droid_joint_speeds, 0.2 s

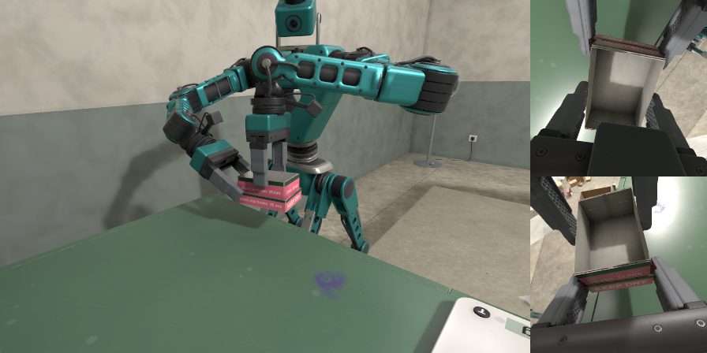R joints 73 0 -86 59 -56 51 -67, 464 200 93, -22 81 -55, 97 26 0, 75. L joints 77 53 -72 107 81 -100 -24, 447 252 125, 4 4 -100, -96 -26 -5, 70. Torso joints 157. Camera 860 639 315, -68 -66 -32, -69 72 -2

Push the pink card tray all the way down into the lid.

[0.00, 0.00, 0.00, 0.00, 0.00, 0.00, 0.00, 0.23, -0.10, 0.03, 0.02, -0.12, 0.09, 0.11, -0.14, 0.29, 0.000]
